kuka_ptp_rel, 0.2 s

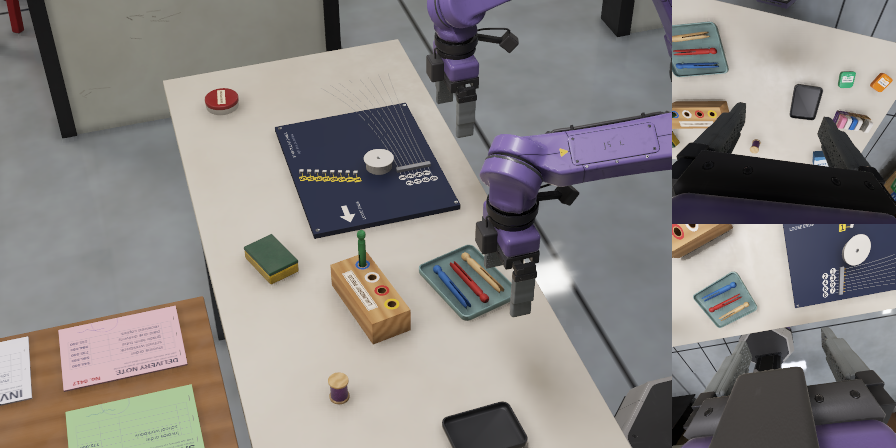R joints 160 4 2 83 23 -92 29, 529 -255 246, 0 0 -100, 0 -100 0, 94. L joints 145 -4 12 63 26 -98 43, 587 149 232, 0 0 -100, 0 100 0, 94. Torso joints 603. Camera 1052 1225 1345, -15 -74 -65, -97 24 -5

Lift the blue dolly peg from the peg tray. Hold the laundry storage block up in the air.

R: PTP_REL {A1 -0.08, A2 0.00, A3 -0.02, A4 -0.13, A5 0.04, A6 -0.08, A7 0.00}
SET_torso({t1 -18.6})
